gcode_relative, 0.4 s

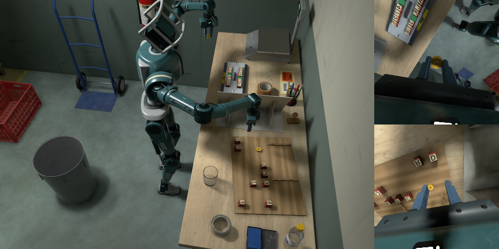R 527 -323 163, 0 -1 -100, 13 99 -1, 40. L 332 314 338, 0 0 -100, -98 -18 0, 26. Base. Camera 193 -1482 1560, -1 65 -76, 100 -2 -3

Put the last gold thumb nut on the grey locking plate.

T1 G91 G1 X52.6 Y-33.8 Z-55.3 A0.2 B0.4 C-1.9 S39.7
T2 G91 G1 X0.0 Y0.0 Z0.0 A0.0 B0.0 C0.0 S0.0
